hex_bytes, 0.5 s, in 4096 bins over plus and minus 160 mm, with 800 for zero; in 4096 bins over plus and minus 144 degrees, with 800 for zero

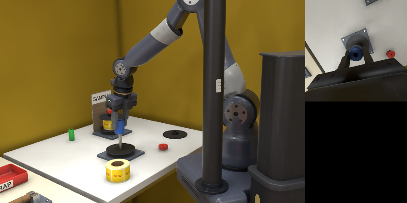R -134 366 1155, -16 98 14, 69 0 72, 38. Camera 491, -1 24 97, 100 3 0

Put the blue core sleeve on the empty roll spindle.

77C804A47800800800BF9
